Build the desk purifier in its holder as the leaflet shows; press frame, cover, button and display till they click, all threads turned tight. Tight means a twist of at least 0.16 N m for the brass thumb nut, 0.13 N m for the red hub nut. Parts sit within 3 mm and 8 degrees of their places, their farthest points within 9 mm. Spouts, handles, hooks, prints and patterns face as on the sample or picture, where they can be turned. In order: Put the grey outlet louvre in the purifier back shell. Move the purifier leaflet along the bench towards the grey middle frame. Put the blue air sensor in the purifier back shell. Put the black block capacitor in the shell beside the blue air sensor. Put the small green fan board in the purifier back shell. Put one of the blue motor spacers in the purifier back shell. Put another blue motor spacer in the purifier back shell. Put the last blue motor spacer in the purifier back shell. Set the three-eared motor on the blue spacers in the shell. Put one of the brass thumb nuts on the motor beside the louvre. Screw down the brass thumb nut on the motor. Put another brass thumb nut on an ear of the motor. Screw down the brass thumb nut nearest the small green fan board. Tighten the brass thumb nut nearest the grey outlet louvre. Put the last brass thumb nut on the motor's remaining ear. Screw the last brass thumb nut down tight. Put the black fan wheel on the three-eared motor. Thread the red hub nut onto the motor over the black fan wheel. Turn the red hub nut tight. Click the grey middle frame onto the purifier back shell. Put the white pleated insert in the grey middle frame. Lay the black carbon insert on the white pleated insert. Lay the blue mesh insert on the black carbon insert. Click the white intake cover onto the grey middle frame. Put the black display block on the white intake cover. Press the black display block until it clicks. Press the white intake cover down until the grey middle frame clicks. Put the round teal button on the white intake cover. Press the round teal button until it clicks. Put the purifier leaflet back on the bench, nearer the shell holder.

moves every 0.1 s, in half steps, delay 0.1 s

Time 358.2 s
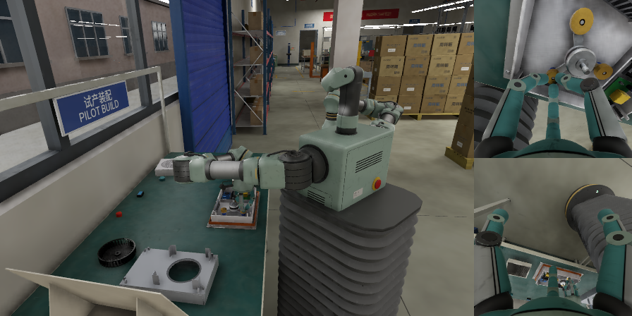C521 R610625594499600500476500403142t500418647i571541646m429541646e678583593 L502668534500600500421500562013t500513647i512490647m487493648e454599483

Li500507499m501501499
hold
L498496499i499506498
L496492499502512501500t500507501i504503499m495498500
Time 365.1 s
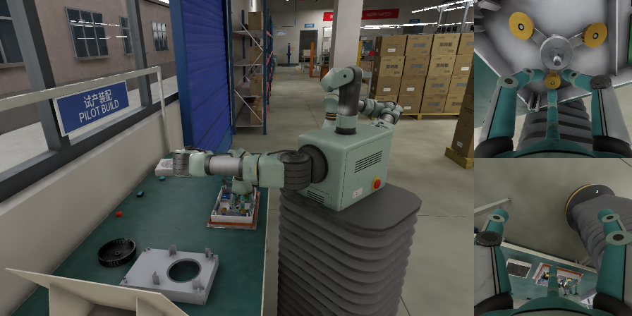C521 R610625594499600500476500403142t500418647i571541646m429541646e678583593 L501670534501600500502500600036t500526646i522487647m478486646e454594484

Lm499501501
L501496498
L501480498m499502501
L498462496502498501500t500505500i504498500m494499500
L489442492502494501500t500513501i512493500m488494500
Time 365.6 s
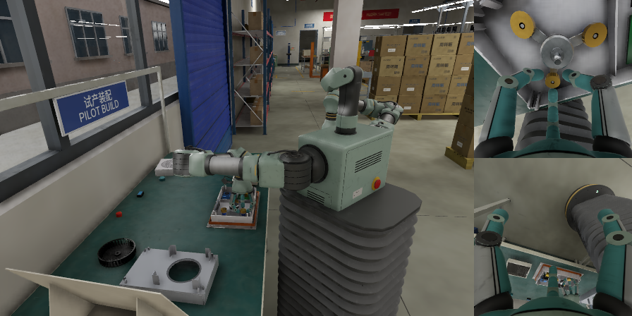C521 R610625594499600500476500403142t500418647i571541646m429541646e678583593 L501669534501600500501500600036t500526646i522487647m478488647e454593484

L472432484500484500500t500520500i518489500m482489499
L440434467501468498500t500525500i522487500m478486500
L407438450501450498500t500526500i524486500m477486500
L382446437501438498500t500523500i524486500m476486500
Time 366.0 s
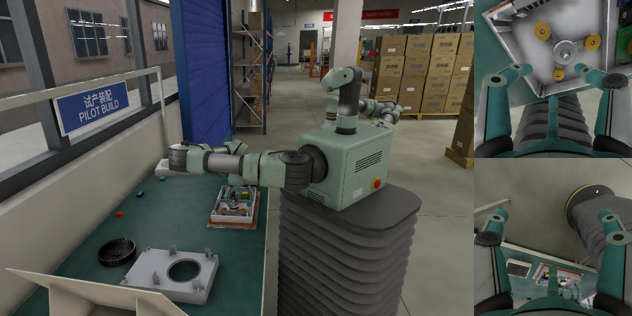C521 R610625594499600500476500403142t500418647i571541646m429541646e678583593 L495659532501600500490500600083t500550647i542475647m458476647e453587479

L369452432501430498500t500523500i524486499m476486499
L363464430503428500500
L360476427502426501500t500509500i509495499
L360488427502426501500t500507500
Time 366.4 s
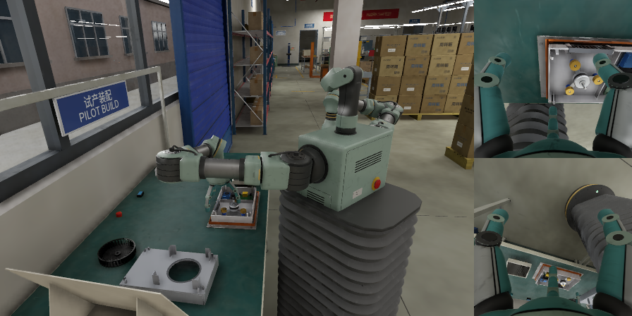C521 R610625594499600500476500403142t500418647i571541646m429541646e678583593 L477652523501600502458499591138t500576647i567461647m433461647e449585457

L358494426500426500500t500504500
L358496429502426501500t500501499
L358498426502428501500e512502431
L360498427502428501500
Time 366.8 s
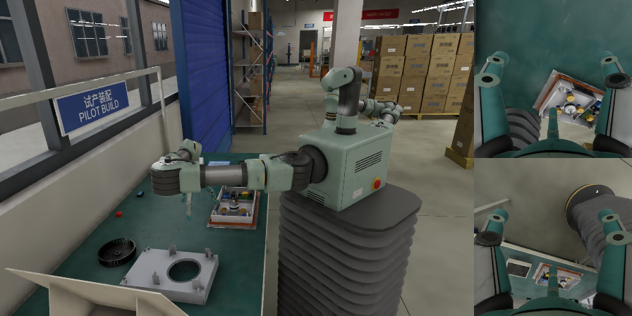C521 R610625594499600500476500403142t500418647i571541646m429541646e678583593 L454651511501600503424499565142t500581647i570459646m430460646e450586439

L358498426502428501500
L358498429500426503500
L358498429500426503500
L358500429500426503500
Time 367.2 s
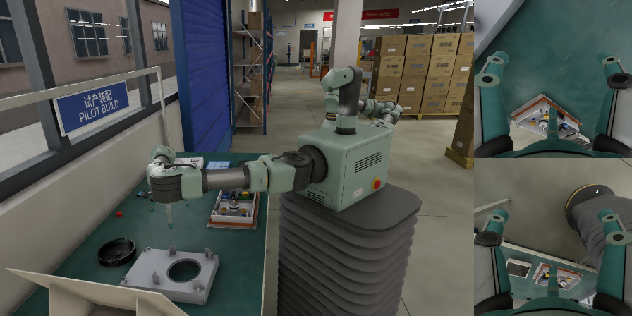C521 R609625594499600500476500403142t500418647i571541646m429541646e678583593 L427651498499600503403498524142t500580646i570459646m430460646e452586430

L360504427500426503500
L361514429500428503500
L364522431500428503500
L375528436500432503500
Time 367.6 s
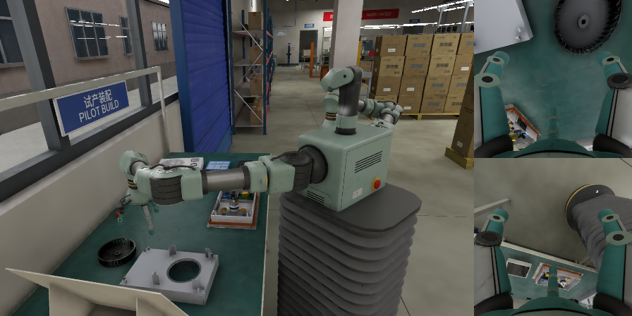C521 R609625594499600500476500403142t500418647i571541646m429541646e678583593 L407652488497600503401498488142t500580646i570459646m430460646e451588430

L384530441499436504500
L410534453499448504500
L438540469499466504500
L468540483500482503500
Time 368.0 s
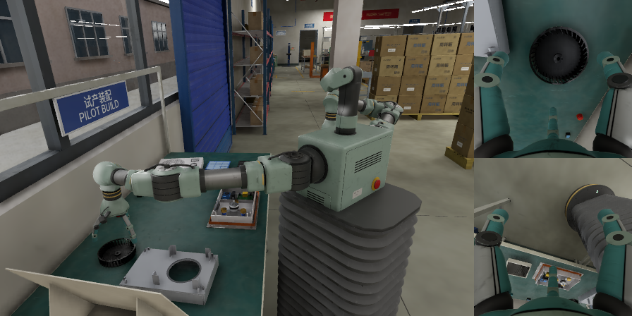C521 R609625594499600500476500403142t500418647i571541646m429541646e678583593 L386658477496600501413497450142t500580646i570459646m430460646e450591440

L488538493
L498528496
L503516500
hold
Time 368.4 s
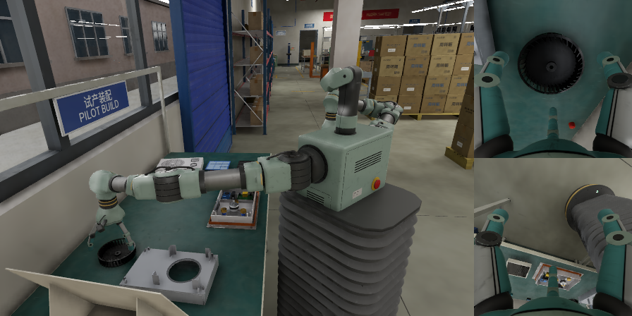C521 R609625594499600500476500403142t500418647i571541646m429541646e678583593 L382664476495600501416496446142t500580646i570459646m430460646e449595445

hold
hold
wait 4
L506496499
hold
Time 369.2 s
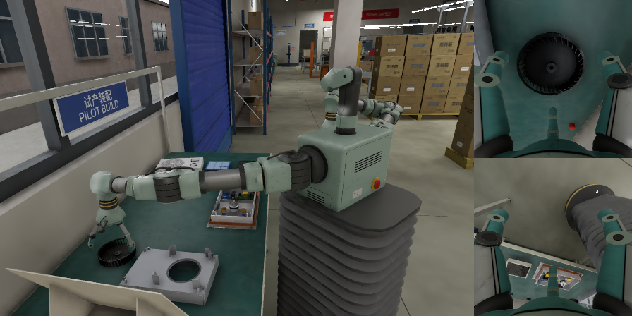C521 R609625594499600500476500403142t500418647i571541646m429541646e678583593 L383665476495600501416496446142t500580646i570459646m430460646e449595445

hold
hold
L504514498
L502534497
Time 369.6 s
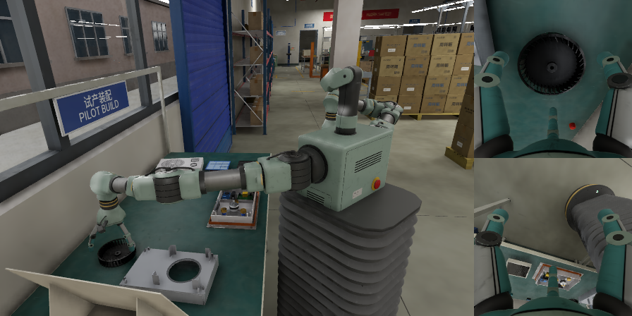C521 R609625594499600500476500403142t500418647i571541646m429541646e678583593 L383665476495600501416496446142t500580646i570459646m430460646e449595445

L502550497
L504550498
L504534498
L504518498
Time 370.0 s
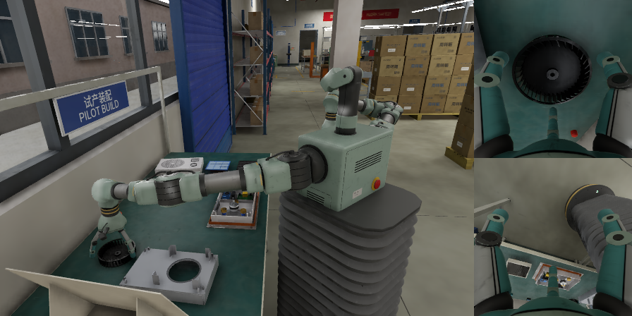C521 R609625594499600500476500403142t500418647i571541646m429541646e678583593 L383673475495600501416496446142t500580646i570459646m430460646e449599446

hold
Lt500495500i496503500m504502500
Lt500494500i495503500m505503500
Lt500495500
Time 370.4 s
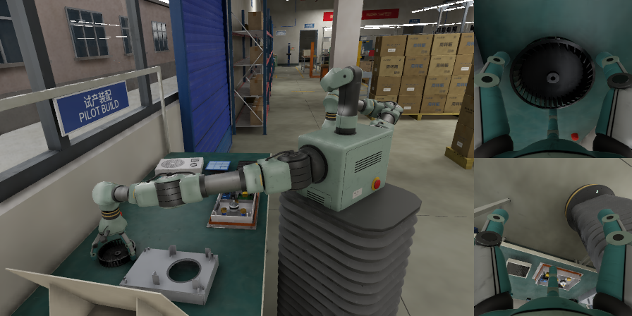C521 R609625594499600500476500403142t500418647i571541646m429541646e678583593 L383674475495600501416496446140t500577646i568461647m432461647e449600447

Lt500497500i496502500m504502500
Lt500497500i496502500m504503500
Li496503500m504503500
Lt500497500i496502500m504502500
Lt500501501i499501501m502501501
Lt500496502i493504502m507504502
Lt500491502i487507502m513508502
Lt500487502i483509502m516509502
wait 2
L508478503
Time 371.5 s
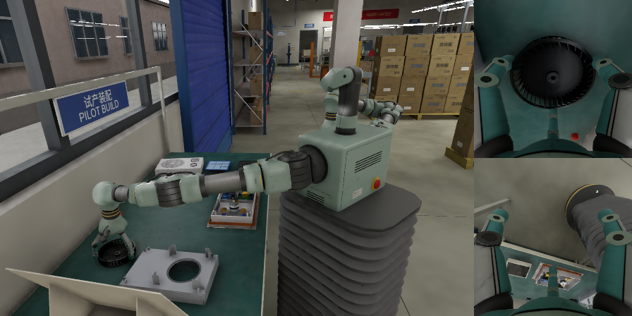C521 R609625594499600500476500403142t500418647i571541646m429541646e678583593 L383674475495600501416496446124t500571647i560465647m440466647e449600447

L516460509500502500500m515509502
L538444529500514500500
L564440551500530500500
L592440574500544500500e501456458
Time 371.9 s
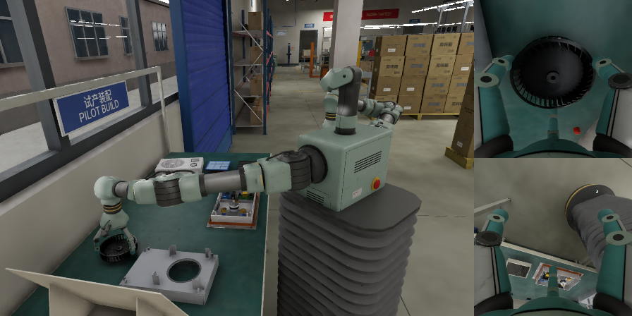C521 R609625594499600500476500403142t500418647i571541646m429541646e678583593 L386669478495600501414496449124t500571647i560465647m440466647e449597444

L608442589500550500500e503462472
L618444596498554499500
L621444598498554499500
L621446598500556500500
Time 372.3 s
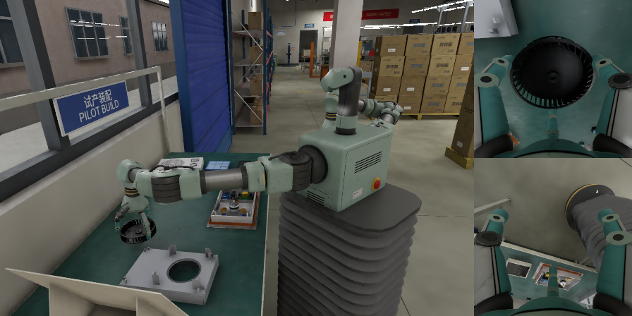C521 R609624594499600500476500403142t500418647i571541646m429541646e678583593 L402660492495600502403496475124t500571647i560465647m440466647e450591437

L623446599501556498500
L624446598501556498500
L625450596501556498500
L630458590500556500500
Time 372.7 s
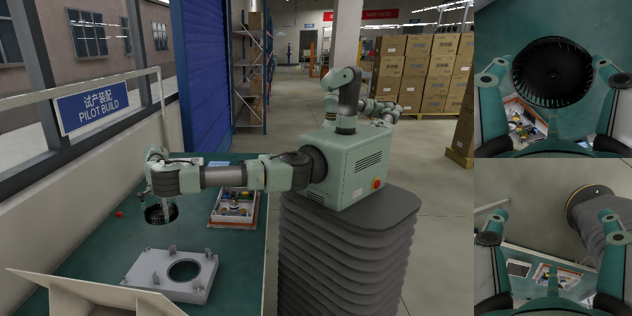C521 R609625594499600500476500403142t500418647i571541646m429541646e678583593 L422652509496600504400496506124t500571647i560465647m440466647e450587440

L637470580500556500500
L645482573500556500500
L649490564500556497500e499484564
L652496561500556497500e501486576
